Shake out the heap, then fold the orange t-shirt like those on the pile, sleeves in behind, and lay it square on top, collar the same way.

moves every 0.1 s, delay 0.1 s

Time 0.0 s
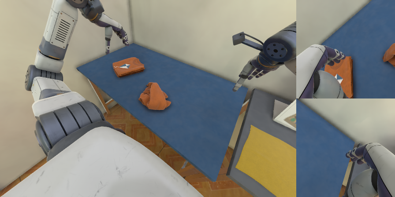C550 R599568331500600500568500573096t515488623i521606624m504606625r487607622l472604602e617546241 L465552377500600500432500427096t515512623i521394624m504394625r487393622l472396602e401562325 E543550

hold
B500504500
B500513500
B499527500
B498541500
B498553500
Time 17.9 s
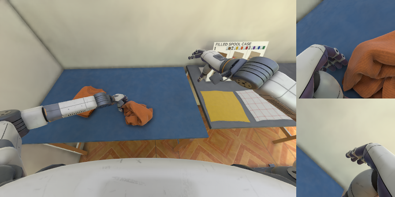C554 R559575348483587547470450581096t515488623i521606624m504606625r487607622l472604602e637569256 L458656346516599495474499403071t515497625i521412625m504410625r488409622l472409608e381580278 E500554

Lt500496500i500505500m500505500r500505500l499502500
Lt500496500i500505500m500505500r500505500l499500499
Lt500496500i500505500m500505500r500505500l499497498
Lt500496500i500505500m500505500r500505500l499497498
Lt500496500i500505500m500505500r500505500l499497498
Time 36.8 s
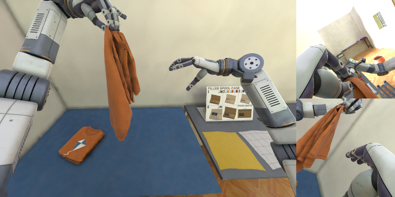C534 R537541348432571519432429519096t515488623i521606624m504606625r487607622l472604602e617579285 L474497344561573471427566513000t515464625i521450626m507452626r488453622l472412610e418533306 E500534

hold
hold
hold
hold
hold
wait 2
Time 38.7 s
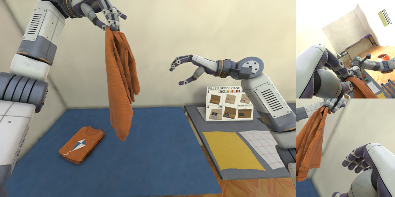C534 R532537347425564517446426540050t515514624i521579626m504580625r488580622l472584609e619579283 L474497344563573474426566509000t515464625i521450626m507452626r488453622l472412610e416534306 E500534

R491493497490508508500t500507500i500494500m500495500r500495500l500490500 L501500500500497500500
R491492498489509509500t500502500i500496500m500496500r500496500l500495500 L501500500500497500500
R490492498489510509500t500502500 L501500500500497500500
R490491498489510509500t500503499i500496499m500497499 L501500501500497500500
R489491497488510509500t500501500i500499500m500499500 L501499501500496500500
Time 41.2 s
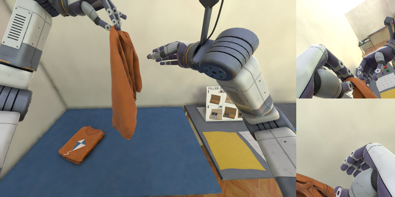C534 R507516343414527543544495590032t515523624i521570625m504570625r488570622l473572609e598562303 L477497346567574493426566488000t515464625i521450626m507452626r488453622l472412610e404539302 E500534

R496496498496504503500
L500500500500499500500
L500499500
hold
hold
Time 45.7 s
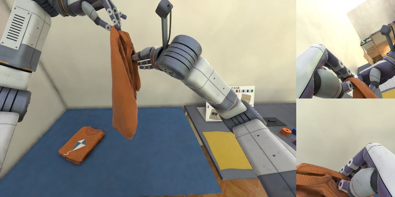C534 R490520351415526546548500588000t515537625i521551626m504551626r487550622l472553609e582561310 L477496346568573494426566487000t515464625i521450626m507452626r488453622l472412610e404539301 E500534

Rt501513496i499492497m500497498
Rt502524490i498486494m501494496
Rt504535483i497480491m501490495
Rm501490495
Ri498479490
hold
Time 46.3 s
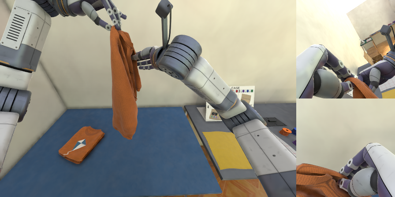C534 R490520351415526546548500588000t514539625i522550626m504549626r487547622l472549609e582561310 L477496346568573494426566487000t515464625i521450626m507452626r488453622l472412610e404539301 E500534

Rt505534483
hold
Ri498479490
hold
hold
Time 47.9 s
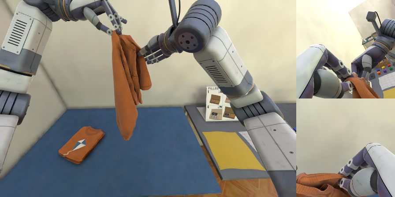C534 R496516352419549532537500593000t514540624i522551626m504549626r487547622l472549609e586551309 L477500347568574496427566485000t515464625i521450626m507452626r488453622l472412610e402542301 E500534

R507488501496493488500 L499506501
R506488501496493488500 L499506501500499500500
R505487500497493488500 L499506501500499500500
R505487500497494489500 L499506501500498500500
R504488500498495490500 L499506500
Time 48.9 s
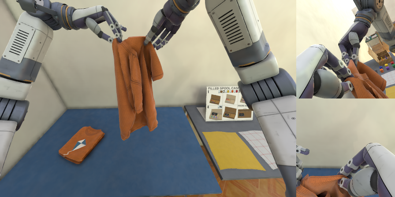C534 R501507351436576512518500598000t515540624i522551626m506550626r487547622l472549609e582533307 L476505348568573499428567482000t515464625i521450626m507452626r488453622l472412610e399546299 E500534

hold
hold
hold
hold
hold
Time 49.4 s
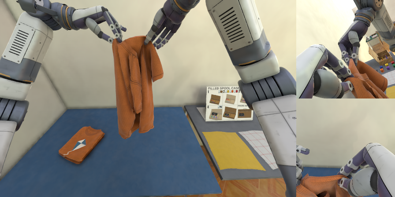C534 R502506351436576511518500598000t515540624i522551626m506550626r487547622l472549609e582532307 L476505348568573499428567482000t515464625i521450626m507452626r488453622l472412610e399546299 E500534

hold
hold
hold
Lt503471487i498515493m498507496r499497500
Lt501490495i500496500m497494499r498484503l500505501
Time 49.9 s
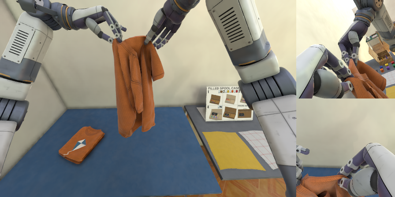C534 R502506351436576511518500598000t515540624i522551626m506550626r487547622l472549609e582532307 L476505348568573499428567482000t515464625i521450626m507452626r488453622l472412610e399546299 E500534

Lt500509499i499484500m499481500r499478501l501512501
Lt499515500i500480500m498479500r499481500l502515500
Lt499520501i499481499m499482500r500489498l501508498
Lt500511501i500491500m499491500r501494499l499501497
Lt500503500m500497500
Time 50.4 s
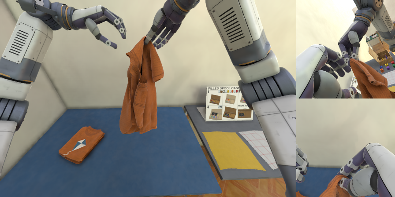C534 R502506351436576511518500598000t515540624i522551626m506550626r487547622l472549609e582532307 L476505348568573499428567482033t515477624i521429625m504430625r486430622l474429610e399546299 E500534

Li500501500
hold
hold
hold
L493499499499500500500
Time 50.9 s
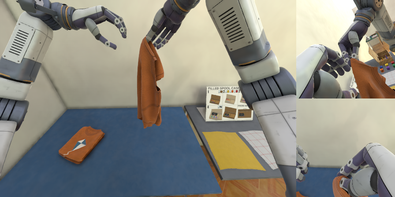C534 R502506351436576511518500598000t515540624i522551626m506550626r487547622l472549609e582532307 L476505348568573499428567482035t515478624i521429625m504428625r488428622l472426609e399546299 E500534

L486497498499499500500
L478495497498498499500
L475494496498498499500
L472493496497498499500
L473493495497498499500e488497490
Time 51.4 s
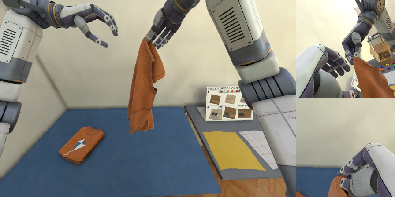C534 R502506351436576511518500598000t515540624i522551626m506550626r487547622l472549609e582532307 L468504347568573498429567479034t515478624i521429625m504428625r488428622l472426609e396546297 E500534

L477494496497498499500e489496491
L482496497e491496492
L489497499e496497496
Le499499499
L500500500
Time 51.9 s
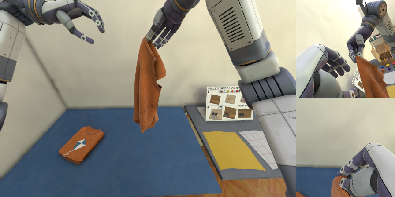C534 R502506351436576511518500598000t515540624i522551626m506550626r487547622l472549609e582532307 L459501345569572497430567475034t515478624i521429625m504428625r488428622l472426609e391544293 E500534

hold
hold
hold
hold
hold
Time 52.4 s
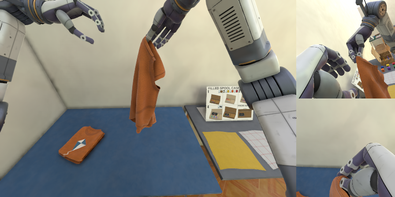C534 R502506351436576511518500598000t515540624i522551626m506550626r487547622l472549609e582532307 L459501345569572497430567475034t515478624i521429625m504428625r488428622l472426609e391545293 E500534

hold
hold
hold
hold
hold
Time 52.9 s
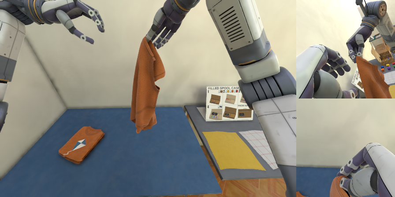C534 R502506351436576511518500598000t515540624i522551626m506550626r487547622l472549609e582532307 L459501345569572497430567475034t515478624i521429625m504428625r488428622l472426609e391545293 E500534

hold
hold
hold
hold
hold
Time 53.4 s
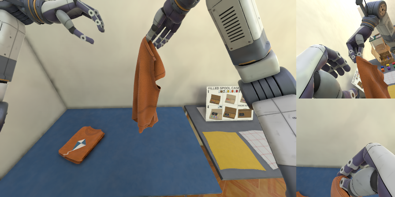C534 R502506351436576511518500598000t515540624i522551626m506550626r487547622l472549609e582532307 L459501345569572497430567475034t515478624i521429625m504428625r488428622l472426609e391545293 E500534

hold
hold
hold
hold
hold
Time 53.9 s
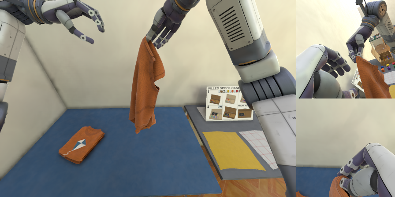C534 R502506351436576511518500598000t515540624i522551626m506550626r487547622l472549609e582532307 L459501345569572497430567475034t515478624i521429625m504428625r488428622l472426609e391545293 E500534

hold
hold
hold
hold
hold
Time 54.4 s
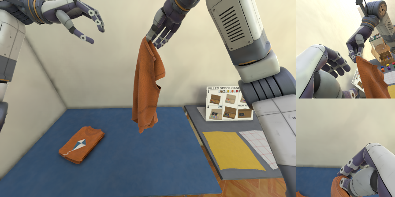C534 R502506351436576511518500598000t515540624i522551626m506550626r487547622l472549609e582532307 L459501345569572497430567475034t515478624i521429625m504428625r488428622l472426609e391545293 E500534

hold
hold
hold
hold
hold
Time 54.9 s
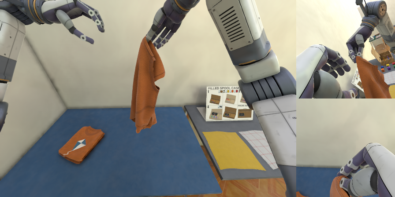C534 R502506351436576511518500598000t515540624i522551626m506550626r487547622l472549609e582532307 L459501345569572497430567475034t515478624i521429625m504428625r488428622l472426609e391545293 E500534

hold
hold
hold
hold
hold
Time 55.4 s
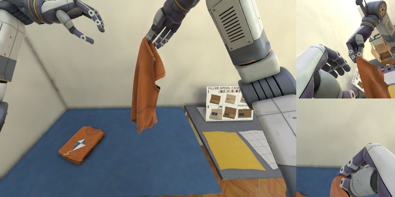C534 R502506351436576511518500598000t515540624i522551626m506550626r487547622l472549609e582532307 L459501345569572497430567475034t515478624i521429625m504428625r488428622l472426609e391545293 E500534

hold
hold
hold
hold
hold
hold
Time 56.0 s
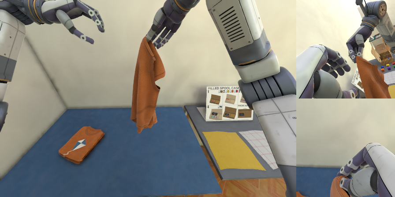C534 R502506351436576511518500598000t515540624i522551626m506550626r487547622l472549609e582532307 L459501345569572497430567475034t515478624i521429625m504428625r488428622l472426609e391545293 E500534

hold
hold
hold
R501499501500502500500 L500504500498498499500
R502500502500504500500 L501508500497495497500
R502500502500505500500 L501511500496494496500
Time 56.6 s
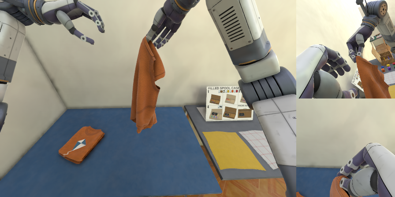C534 R502506351437576512519500598000t515540624i522551626m506550626r487547622l472549609e582532307 L459502345570572497431567473034t515478624i521429625m504428625r488428622l472426609e391545293 E500534

R502500502500505500500 L501511499496494495500
R502499502500505500500 L500510499496494495500
R503500503500506500500 L501511499496494495500
R503500503500506500500 L501511500496494496500
R503500503500506500500 L502512499496494495500
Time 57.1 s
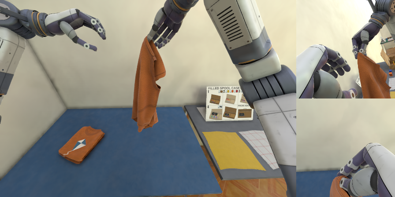C534 R503506353438576518528500596000t515540624i522551626m506550626r487547622l472549609e582531307 L460507345575566500440570462034t515478624i521429625m504428625r488428622l472426609e385552288 E500534

R503500503500506500500 L502512499495494495500
R503500503500507500500 L501514499495493495500
R503500503500507500500 L501514499495493495500
R504500503500507500500 L501515499495492494500
R504500504500507500500 L502515499494492494500
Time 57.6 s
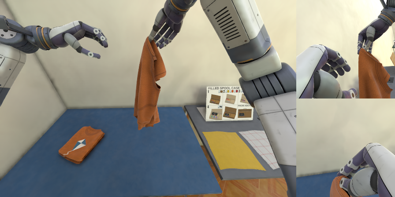C534 R505506355440576525539500592000t515540624i522551626m506550626r487547622l472549609e581529307 L461513345580559504450571450034t515478624i521429625m504428625r488428622l472426609e380558282 E500534

R504500504500508500500 L502516499494491493500
R504500504501509500500 L502516499494491493500
R504500504501509500500 L502517499494491493500e486505477
R504500504500509500500e500491497 L502518499494491493500e487501477
R504500505500509500500e501490496 L502519499493490493500
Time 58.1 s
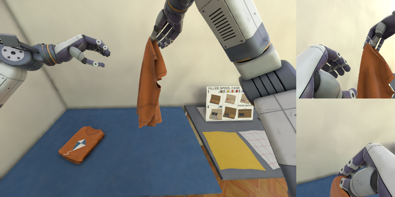C534 R507507357444576534551499586000t515540624i522551626m506550626r487547622l472549609e580528306 L462521345586550511468570436034t515478624i521429625m504428625r488428622l472426609e373563273 E500534

R505500505500509500500e501488495 L503520499493490493500
R505500505500510500500e501489495 L503519498493489493500
R505500505500510500500e500488495 L503520499493489492500
R504500505500510500500e499488495 L502519498493489492500
R503500504500509500500e499489495 L502517499494490493500
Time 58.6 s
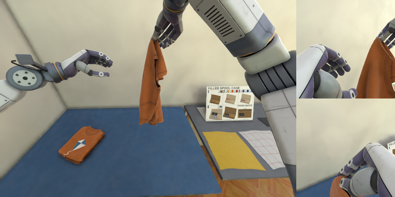C534 R509507360450576542564500577000t515540624i522551626m506550626r487547622l472549609e580522304 L463530345589541522489564424034t515478624i521429625m504428625r488428622l472426609e367561262 E500534

R503501504500508500500e500490495 L502515498494492494500
R503500504500507500500e500490495 L503514499494493495500
R504500505500507500500e500488494 L503515499494493494500
R504500504500508500500e500487493 L503517499494492494500
R504501504500509500500e498487494 L503518498494490493500
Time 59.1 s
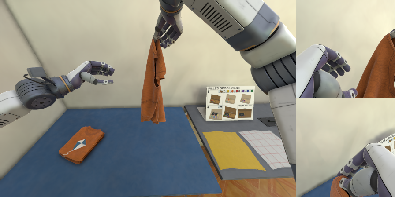C534 R511507363456576548574500567000t515540624i522551626m506550626r487547622l472549609e580517302 L464537344589534530506557418034t515478624i521429625m504428625r488428622l472426609e365558256 E500534

R504500505501509500500e496488495 L503518499493489492500
R504500505501510500500e494489495 L503518499493489491500
R504500505500510501500e493490495 L503519499493489492500
R504500505500510501500e492490496 L503519499493489492500
R504500505500509500500e492490496 L503518499493490492500
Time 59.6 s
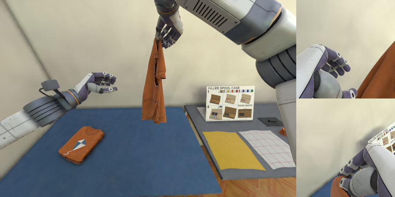C534 R514507365464575555584500554000t515540624i522551626m506549626r487547622l472549609e578511299 L466546344586527542528545415034t515478624i521429625m504428625r488428622l472426609e367571257 E500534

R504500505500509500500e492491496 L503518498493490493500e511527507
R504500505500509500500e492491496 L503517498494490493500e512527507
R504500505500509500500e492492497 L503517498494491493500
R503500505501508500500e492491496 L504516499494491493500
R503500504501508500500e492492496 L504516499494491494500
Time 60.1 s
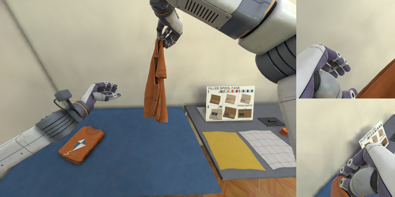C534 R516507368473575560591500541000t515540624i522551626m506549625r487547622l472549609e574507297 L467555343582521554547530417034t515478624i521429625m504428625r488428622l472426609e372584260 E500534

R503500504500508500500e491493496 L504515499494492494500
R503500504500508500500e491493496 L503514499495493495500
R503500504500507500500e491493496 L503514499495493495500
R503500504500506500500e492494497 L503513499495493495500
R503499503500506500500e492494497 L503512499495493495500
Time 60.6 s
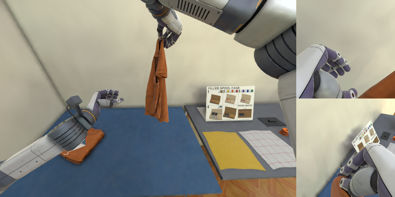C534 R518507370481575564596500529000t515540625i522551626m506549625r487547622l472549609e570503295 L468561343576519562560518422034t515478624i521429625m504428625r488428622l472426609e379593263 E500534

R502500503500506500500 L503511499496493495500
R503500503500506500500e492494496 L502511499496494495500
R502501503500506500500 L502511499496494496500
R502500503501505501500 L502510499496494496500
R502500503501505500500 L503510499496494496500
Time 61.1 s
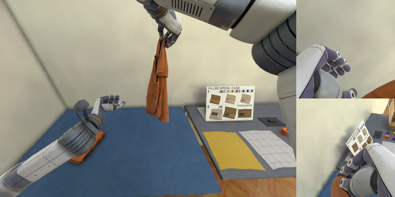C534 R519507372487575565598500519000t515540625i522551626m506549625r487547622l472549609e566500294 L469567343570518569569507428034t515478624i521429625m504428625r488428622l472426609e385601266 E500534

R503500504500505500500 L503510499496495496500
R502500503500504500500 L502508500497496497500
hold
hold
L500500499
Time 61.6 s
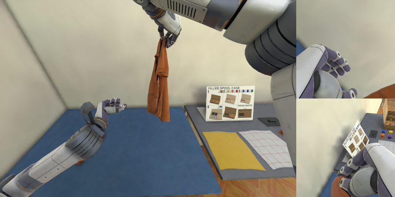C534 R520507373491574566599500514000t515540625i522551626m506549625r487547622l472549609e563501294 L470570343566518573574500433034t515478624i521429625m504428625r488428622l472426609e391606268 E500534

hold
hold
hold
hold
hold
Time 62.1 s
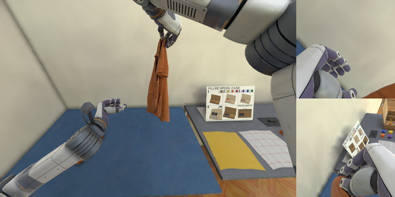C534 R520507373491574566599500514000t515540625i522551626m506549625r487547622l472549609e563501295 L470571343566518573574500433034t515478624i521429625m504428625r488428622l472426609e391606268 E500534

hold
hold
hold
hold
hold
hold
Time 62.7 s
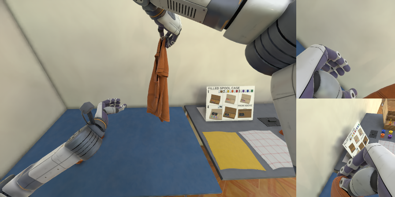C534 R520507373491574566599500514000t515540625i522551626m506549625r487547622l472549609e563501295 L470571343566518573574500433034t515478624i521429625m504428625r488428622l472426609e391606268 E500534

hold
hold
hold
hold
L507501500501497499500t500502500i500497500m500498500r500498500l501498500
L515502500502494499500
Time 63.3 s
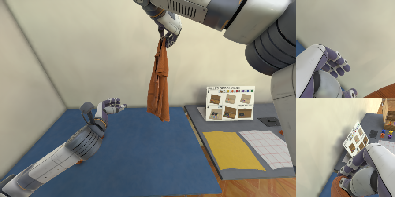C534 R520507373491574566599500514000t515540625i522551626m506549625r487547622l472549609e563501295 L470571343566518573574500433035t515478624i521429625m504428625r488428622l472426609e391606268 E500534

L523504501503491498500i500498500m500498500l500498500e539520519
L526504502504489498500
L531504503505488497500
L535504504505487497500e558518519
L539505505505485497500e563514520
